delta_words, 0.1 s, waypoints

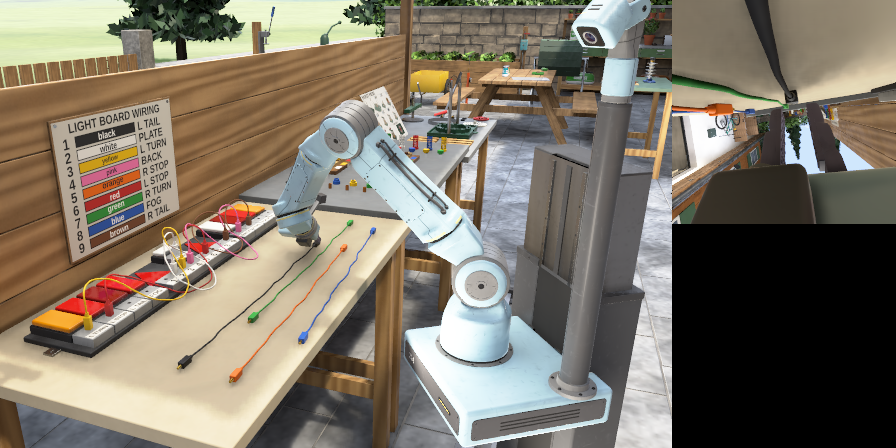R -57 590 1539, 27 64 71, -94 1 35, 22. Base. Camera 1460, 0 33 94, 100 0 0

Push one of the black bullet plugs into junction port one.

R right 5 down 12 away 13 tipaway 0 B500500500
